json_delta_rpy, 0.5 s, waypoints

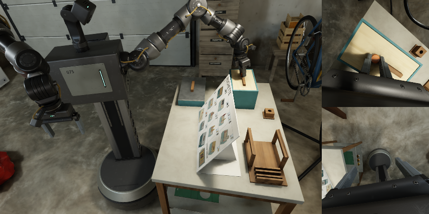R 457 -9 310, 0 0 -100, 0 -100 0, 110. L -44 851 158, -4 24 -97, 99 15 0, 22. Base. Camera 1011 381 846, -77 -3 -64, 4 99 -10

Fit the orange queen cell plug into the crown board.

{"right": {"position": {"x": 0.1, "y": -0.2, "z": -0.1}}, "left": {"position": {"x": -0.1, "y": -0.1, "z": -8.7}, "rotation": {"roll": 0.1, "pitch": 0.0, "yaw": 0.0}, "grip": 0.00}, "base": {"forward": -0.1, "left": -0.2, "turn_left": 0.0}}
